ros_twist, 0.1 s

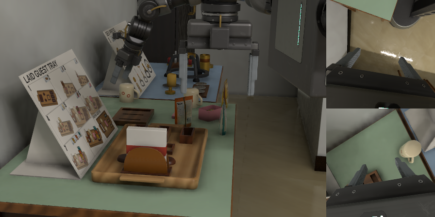R 544 -692 119, 35 -19 -92, -47 -88 0, 80. L 361 322 323, 0 0 -100, -99 15 0, 110. Base. Camera 531 1260 546, -7 -96 -27, -100 7 2

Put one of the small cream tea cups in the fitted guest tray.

right_twist: {linear: {x: -0.122, y: -0.147, z: -0.003}, angular: {x: -0.17, y: -0.15, z: -0.64}}
right_gripper: {position: 0.080}
left_twist: {linear: {x: 0.000, y: 0.000, z: 0.000}, angular: {x: 0.00, y: 0.00, z: 0.00}}
left_gripper: {position: 0.110}
cmd_vel: {linear: {x: 0.000, y: 0.000}, angular: {z: 0.00}}
